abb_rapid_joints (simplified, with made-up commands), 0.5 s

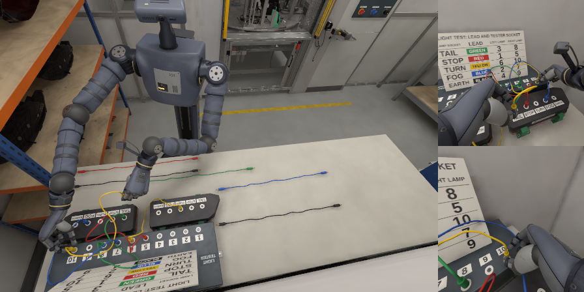R joints 69 21 -72 50 41 -36 83, 818 -154 120, 37 49 -79, 86 -50 9, 7, tips 15 31 124, 16 63 126, 7 44 73, -10 40 66, -21 39 59. L joints 37 2 -33 100 5 -79 69, 626 -21 183, 27 -54 -80, -94 -34 -8, 1, tips 14 -35 124, 16 -58 126, 6 -45 64, -10 -43 56, -22 -42 51. Torso joints 742. Base. Camera 866 344 908, -60 -6 -79, -18 98 6
T_ROB_R: MoveAbsJ [69.4,21.5,-71.7,49.8,40.8,-35.6,83.1], v10, fine, tool0;
T_ROB_R: g_MoveTo 7.4;
T_ROB_R: Set_thumb [14.9,30.6,124.3];
T_ROB_R: Set_index [15.8,62.6,125.7];
T_ROB_R: Set_middle [6.7,43.5,72.6];
T_ROB_R: Set_ring [-10.1,40.0,65.7];
T_ROB_R: Set_little [-21.4,38.5,59.1];
T_ROB_L: MoveAbsJ [37.3,2.3,-32.5,100.2,4.9,-78.7,69.0], v10, fine, tool0;
T_ROB_L: g_MoveTo 1.5;
T_ROB_L: Set_thumb [13.6,-34.9,124.3];
T_ROB_L: Set_index [15.8,-57.9,125.6];
T_ROB_L: Set_middle [6.3,-44.9,63.9];
T_ROB_L: Set_ring [-10.0,-43.0,56.0];
T_ROB_L: Set_little [-21.8,-41.8,51.0];
Set_torso [742.2];
Set_base [0.0,0.0,0.0];

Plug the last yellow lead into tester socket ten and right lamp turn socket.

T_ROB_R: MoveAbsJ [74.3,27.8,-74.7,59.9,43.3,-44.3,80.3], v150, fine, tool0;
T_ROB_R: g_MoveTo 6.7;
T_ROB_R: Set_thumb [14.9,31.6,124.3];
T_ROB_R: Set_index [15.9,62.9,126.0];
T_ROB_R: Set_middle [6.6,43.3,74.2];
T_ROB_R: Set_ring [-10.1,40.6,65.6];
T_ROB_R: Set_little [-21.1,38.6,59.3];
T_ROB_L: MoveAbsJ [47.8,5.1,-42.0,86.1,16.7,-67.3,71.2], v150, fine, tool0;
T_ROB_L: g_MoveTo 0.0;
T_ROB_L: Set_thumb [16.3,-44.9,122.2];
T_ROB_L: Set_index [16.7,-49.5,122.9];
T_ROB_L: Set_middle [6.0,-44.7,63.1];
T_ROB_L: Set_ring [-9.9,-42.6,56.0];
T_ROB_L: Set_little [-21.2,-41.1,51.1];
